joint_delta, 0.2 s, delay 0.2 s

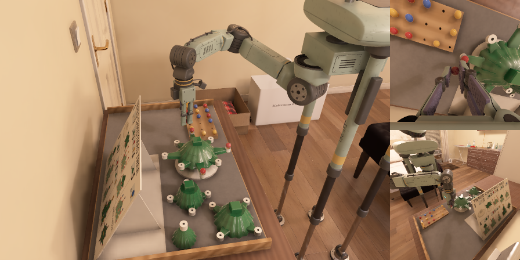R joints 59 105 -80 108 108 -95 35, 683 -23 131, -1 0 -100, -27 96 0, 17. Torso joints 598. Base. Camera 798 901 756, -13 -80 -59, -99 16 0

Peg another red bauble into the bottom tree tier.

R337531462362506502622494 B500500500
